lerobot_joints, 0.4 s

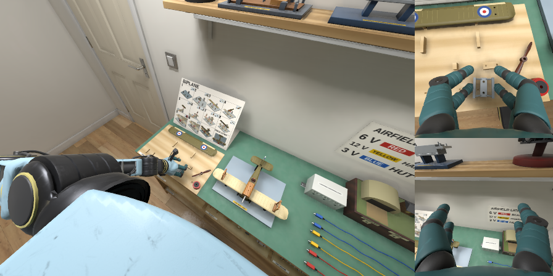R joints 17 55 32 144 -115 85 -62, 444 -305 588, 94 18 -29, 17 -98 -5, 112, tips 19 -66 131, 19 66 131, -19 66 131, -19 -66 131. L joints -51 62 -3 119 7 -28 140, 327 346 53, 57 -8 -82, -13 -99 0, 33, tips 19 25 131, 19 -25 131, -19 -26 131, -19 26 131. Torso joints 855. Base. Head 33 52. Camera 115 41 729, 52 34 -79, 54 -84 0
{"right_j1.pos": 17.3, "right_j2.pos": 54.9, "right_j3.pos": 32.2, "right_j4.pos": 143.6, "right_j5.pos": -114.6, "right_j6.pos": 84.8, "right_j7.pos": -62.1, "right_grip.pos": 100, "right_thumb_x.pos": 18.6, "right_thumb_y.pos": -65.9, "right_thumb_z.pos": 131.2, "right_index_x.pos": 18.6, "right_index_y.pos": 65.7, "right_index_z.pos": 131.2, "right_middle_x.pos": -18.6, "right_middle_y.pos": 65.7, "right_middle_z.pos": 131.2, "right_ring_x.pos": -18.6, "right_ring_y.pos": -65.7, "right_ring_z.pos": 131.2, "left_j1.pos": -50.6, "left_j2.pos": 62.3, "left_j3.pos": -2.7, "left_j4.pos": 119.2, "left_j5.pos": 7.3, "left_j6.pos": -27.7, "left_j7.pos": 139.8, "left_grip.pos": 30, "left_thumb_x.pos": 18.6, "left_thumb_y.pos": 24.8, "left_thumb_z.pos": 130.8, "left_index_x.pos": 18.6, "left_index_y.pos": -24.7, "left_index_z.pos": 131.0, "left_middle_x.pos": -18.6, "left_middle_y.pos": -26.3, "left_middle_z.pos": 131.3, "left_ring_x.pos": -18.6, "left_ring_y.pos": 25.9, "left_ring_z.pos": 131.1, "t1.pos": 855.4, "forward.pos": 0.0, "left.pos": 0.0, "turn_left.pos": 0.0, "pan.pos": 33.0, "tilt.pos": 52.0}

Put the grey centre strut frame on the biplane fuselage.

{"right_j1.pos": 17.4, "right_j2.pos": 54.9, "right_j3.pos": 32.1, "right_j4.pos": 143.6, "right_j5.pos": -114.6, "right_j6.pos": 84.8, "right_j7.pos": -62.0, "right_grip.pos": 100, "right_thumb_x.pos": 18.6, "right_thumb_y.pos": -65.8, "right_thumb_z.pos": 131.2, "right_index_x.pos": 18.6, "right_index_y.pos": 65.7, "right_index_z.pos": 131.2, "right_middle_x.pos": -18.6, "right_middle_y.pos": 65.7, "right_middle_z.pos": 131.2, "right_ring_x.pos": -18.6, "right_ring_y.pos": -65.7, "right_ring_z.pos": 131.2, "left_j1.pos": -43.2, "left_j2.pos": 60.6, "left_j3.pos": -8.0, "left_j4.pos": 130.9, "left_j5.pos": 6.5, "left_j6.pos": -43.4, "left_j7.pos": 140.5, "left_grip.pos": 30, "left_thumb_x.pos": 18.6, "left_thumb_y.pos": 24.5, "left_thumb_z.pos": 130.8, "left_index_x.pos": 18.6, "left_index_y.pos": -25.1, "left_index_z.pos": 131.0, "left_middle_x.pos": -18.6, "left_middle_y.pos": -17.3, "left_middle_z.pos": 130.4, "left_ring_x.pos": -18.6, "left_ring_y.pos": 17.7, "left_ring_z.pos": 129.2, "t1.pos": 855.1, "forward.pos": 0.0, "left.pos": 0.0, "turn_left.pos": 0.0, "pan.pos": 33.0, "tilt.pos": 52.0}
